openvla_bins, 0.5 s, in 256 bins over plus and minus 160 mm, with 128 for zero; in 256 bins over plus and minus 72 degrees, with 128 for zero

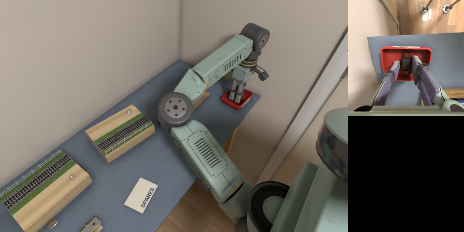R 254 -87 903, -1 67 74, -66 55 -51, 30. Base. Camera 636, 1 -67 -74

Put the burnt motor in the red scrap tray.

128 118 118 128 128 128 64 128 128 128
